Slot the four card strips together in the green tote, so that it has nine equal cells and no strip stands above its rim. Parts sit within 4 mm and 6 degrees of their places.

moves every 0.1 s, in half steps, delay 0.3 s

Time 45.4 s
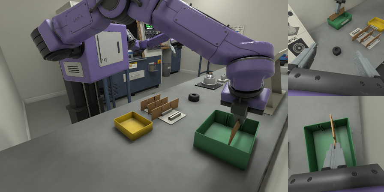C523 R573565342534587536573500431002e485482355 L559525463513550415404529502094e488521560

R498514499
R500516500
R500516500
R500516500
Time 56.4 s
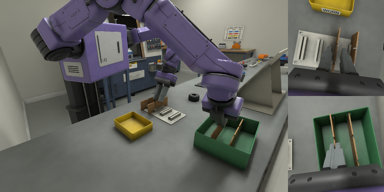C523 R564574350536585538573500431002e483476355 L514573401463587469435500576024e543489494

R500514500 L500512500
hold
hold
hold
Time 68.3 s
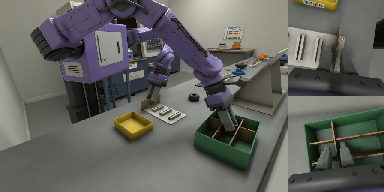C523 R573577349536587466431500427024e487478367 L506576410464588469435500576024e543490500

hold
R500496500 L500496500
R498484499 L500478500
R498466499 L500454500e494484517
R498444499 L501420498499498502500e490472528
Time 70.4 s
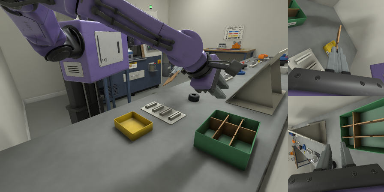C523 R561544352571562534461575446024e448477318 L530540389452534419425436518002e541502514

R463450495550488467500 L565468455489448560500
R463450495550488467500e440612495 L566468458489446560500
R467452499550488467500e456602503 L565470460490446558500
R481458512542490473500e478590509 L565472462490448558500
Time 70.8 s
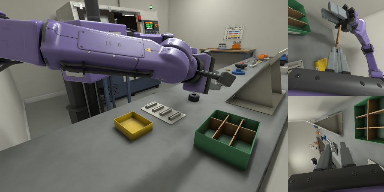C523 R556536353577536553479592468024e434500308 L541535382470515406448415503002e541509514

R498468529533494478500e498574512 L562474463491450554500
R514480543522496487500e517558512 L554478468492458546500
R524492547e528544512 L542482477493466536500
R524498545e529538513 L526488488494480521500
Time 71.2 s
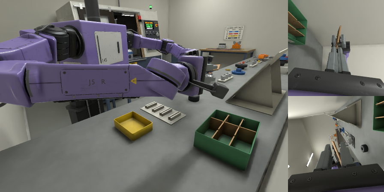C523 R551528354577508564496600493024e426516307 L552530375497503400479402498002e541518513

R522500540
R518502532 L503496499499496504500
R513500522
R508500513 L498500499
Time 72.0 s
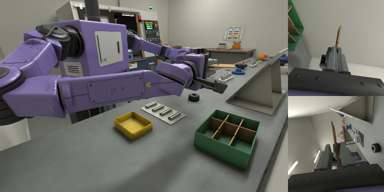C523 R556527365576500565500600500024e433526310 L559527371515500401500400500002e539529509

R500500500501500498476
hold
R500500500500500500500
hold
L500500500500500500522
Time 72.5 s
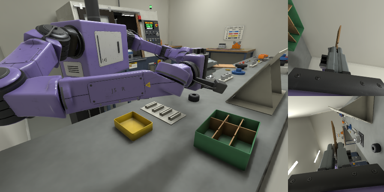C523 R556527365576500565500600500002e433526310 L559527371515500401500400500002e539529509

hold
hold
hold
R499500497e499508502 L501500503
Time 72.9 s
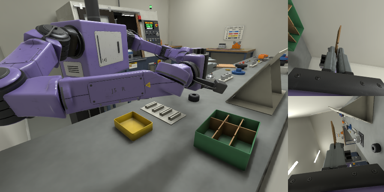C523 R556527365576500565500600500002e433526310 L559527371515500401500400500023e539529508

R495502483e491510501 L507500517
R491504467494500504500e484502498 L512500536501502498500
R494514457480504514500 L516500561505508487500
R500526458463508525500 L515500578508518473500
R507536462450510533500 L509500582512528460500
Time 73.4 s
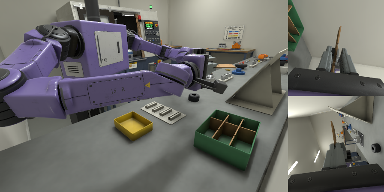C523 R556527364576500565500600500002e432527310 L559527372515500401500400500024e539529509

R513540464444512537500 L504502578518534451500
R515542463441514540500 L500504572520538445500
R516542461440514542500 L497506567522540444500
R514542460438514542500 L498508565523542442500
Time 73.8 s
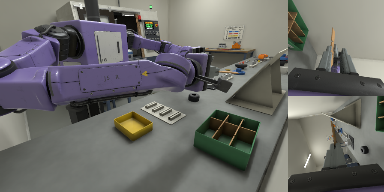C523 R556530359577514563492599488002e431519308 L561527381510502400491400497024e538519519

R512540460438514542500 L497508567523542442500
R512538460438514542500 L499510568523542442500
R512536462438514542500 L498510570522540440500
R510534461438514542500e579422546 L499510568522540440500
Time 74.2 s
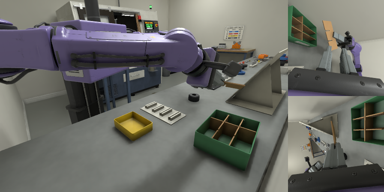C523 R559538353572554544467582454002e438503308 L560528394489515402456410491024e537503525

R510532461438514542500 L499510568522542440500e488476515
R508530460438514542500 L501510568523542442500
R508534465441514540500 L503510569523542442500
R506546470447512534500 L503510567523540442500
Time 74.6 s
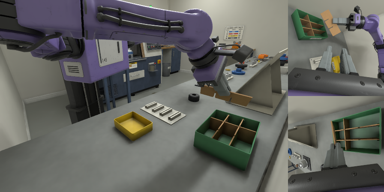C523 R561545346559579515447552433002e449491313 L560529405475533409428431495024e534496528

R506560479458508527500 L505510563520538445500
R502562488474504518500 L504508553517532453500
R499552496488502510500 L502504541513524464500
R498532499 L500502523510514478500
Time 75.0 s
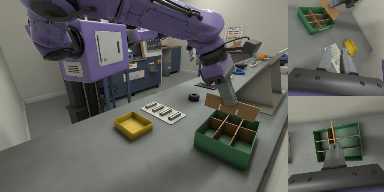C523 R562550339540590482434515427002e463481324 L560531417470554421409458507024e532493531

hold
hold
hold
L502500501500502500500
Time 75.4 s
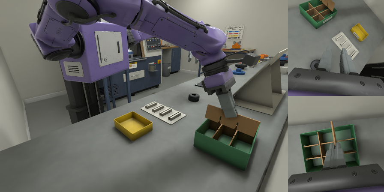C523 R563558337533590470431501427002e469482329 L560532424472566430404477518024e530490533

hold
L500500500
hold
R500502500
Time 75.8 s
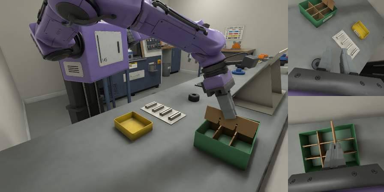C523 R563559337532590470431501427002e469483329 L560532425472568432404480519024e530490533

R502506501497500501500
R503510499
R503512499
R501514498
R501514498
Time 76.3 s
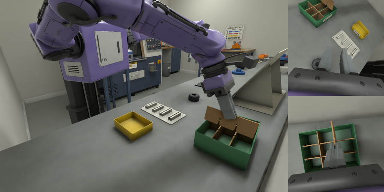C523 R563560337532590470432500427002e469483329 L560532425472568432404480520024e530490532

R501514498
R501514498498502499500
R500514500499502497500
R499514502495500496500
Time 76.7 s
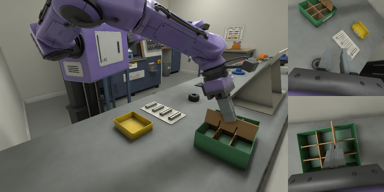C523 R563562337532590469432499427002e470484330 L560532425472568432404480520024e530490532

R497514503496500494500
R497512503494500494500
R497512503494500494500
R499512502
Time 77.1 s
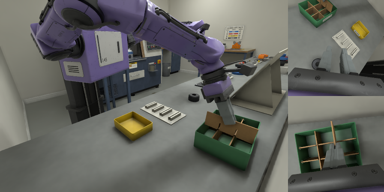C523 R563565337533589468431499428002e471485330 L560532425472568432404480520024e530490532

R499514502
R500514500
R498514499
R498514499
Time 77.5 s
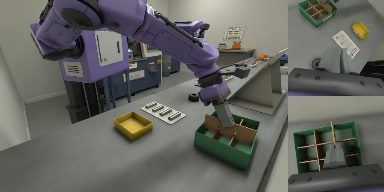C523 R563567338536587465431499428002e471485330 L560532425472568432404480520024e530490532

R500516500
R500516500
R500516500
R500514500
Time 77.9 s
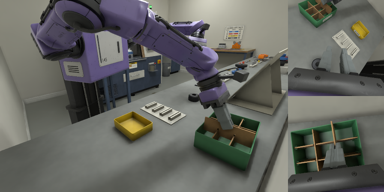C523 R563569338536587465431499428002e471486330 L560532425472568432404480520024e530490532

R500514500
R500514500
R500514500
R500514500
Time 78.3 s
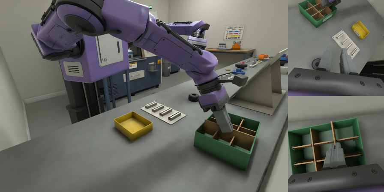C523 R563572338536587465431499427002e472488330 L560532425472568432404480520024e530490532

R500514500
R498514499
R498514499
R500512500
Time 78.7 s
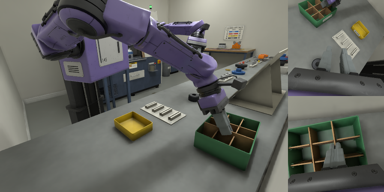C523 R563574338536587465431499427002e473489330 L560532425472568432404480520024e530490532

R500508500
hold
hold
R500504500500500500522
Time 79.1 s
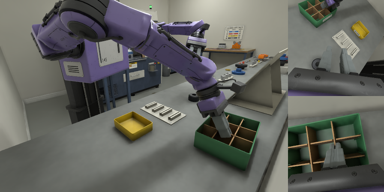C523 R563576338536587465431499428002e473490330 L560532425472568432404480520024e530490532

hold
hold
R500500500
R497490501
R497474501
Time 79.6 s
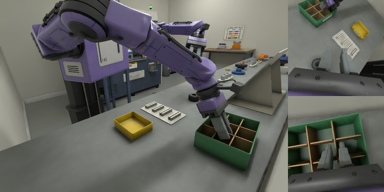C523 R563577338536587465431499427019e473491331 L560532425472568432404480520024e530490532

R498452499
R498430499
R494410500
R482398498
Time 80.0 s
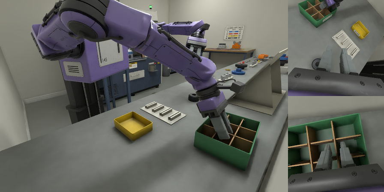C523 R563576338536586465431499428024e473490330 L560532425472568432404480520024e530490532

R470396495
R462400495
R460412494
R465430496
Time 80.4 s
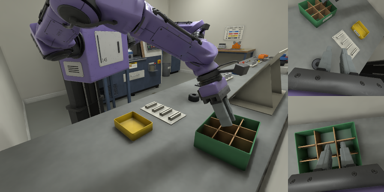C523 R562562337536586465431499427024e469483329 L561532425472568432404480520024e530490532

R475452498
hold
hold
hold
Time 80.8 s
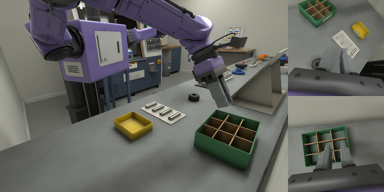C523 R555547337536586465431500427024e461475326 L560532425472568432404480520024e530490532

hold
hold
hold
hold
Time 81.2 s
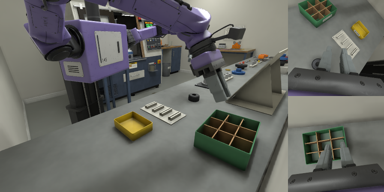C523 R554544336536586465431499427024e459473326 L560532425472568432404480520024e530490532

hold
hold
hold
hold
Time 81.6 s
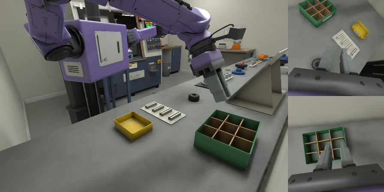C523 R554544336536586465431499427024e459473326 L560532425472568432404480520024e530490532

hold
hold
hold
hold
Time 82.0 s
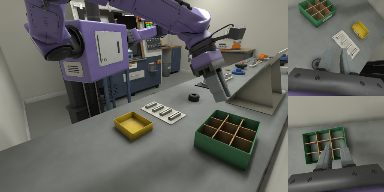C523 R554544336536586465431499427024e459473326 L560532425472568432404480520024e530490532

done
